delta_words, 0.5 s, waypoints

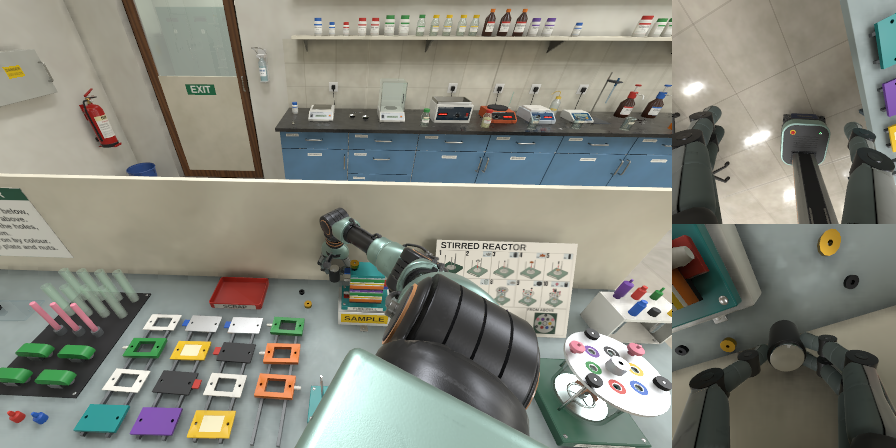R -2 708 679, 0 99 14, -96 -4 29, 30, tips 0 -23 144, 12 24 146, -12 24 146. L -585 601 -4, 0 100 0, 50 0 87, 126, tips 0 75 145, 12 -74 147, -12 -74 147. Base. Head -60 37. Camera 803, 0 60 80, 100 0 0

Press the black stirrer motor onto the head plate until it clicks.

R left 19 up 72 near 9 close 15t500533482i500471488m500471488 L right 0 B500500500
